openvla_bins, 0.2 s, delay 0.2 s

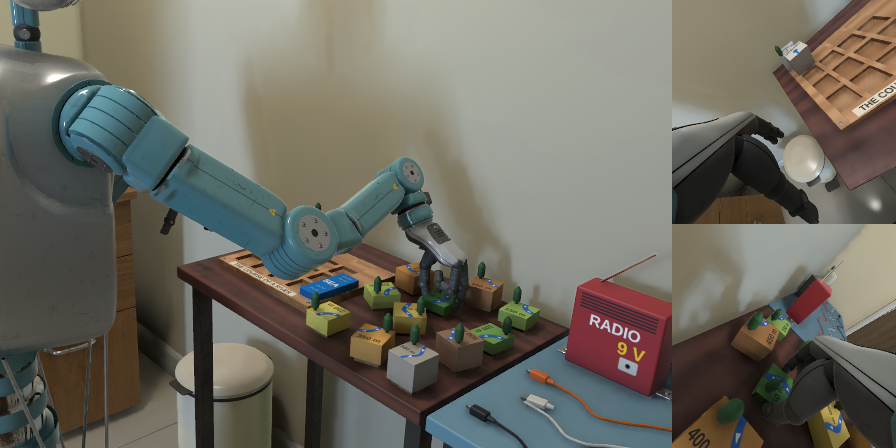R 187 131 1258, -5 94 33, 71 26 -65, 30, tips 15 16 125, 16 77 125, 6 44 71. L -303 7 1452, -16 97 20, -62 6 -78, 96, tips 15 12 123, 21 -106 124, 4 -106 125. Base. Camera 559, 5 -94 -33

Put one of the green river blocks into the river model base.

117 105 124 130 109 119 40 128 128 128 128 128 128 128 128 126 128 128 128 128 128 128 255 128 128 128 128 128 128 128 128 128 128 128 128
